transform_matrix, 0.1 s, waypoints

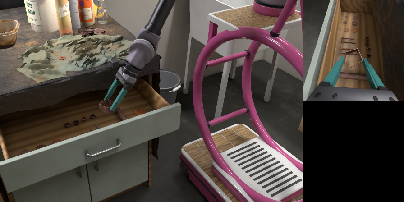R 211 715 777, 3 59 -81, 100 -5 0, 57. Camera -750 1085 1498, 71 -41 -57, -49 -87 1
matrix: 0.045 0.999 0.027 0.211 0.808 -0.052 0.587 0.715 0.587 -0.005 -0.809 0.777; gripper: 0.057

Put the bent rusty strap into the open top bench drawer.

matrix: 0.045 0.999 0.027 0.211 0.808 -0.052 0.587 0.713 0.588 -0.005 -0.809 0.726; gripper: 0.047
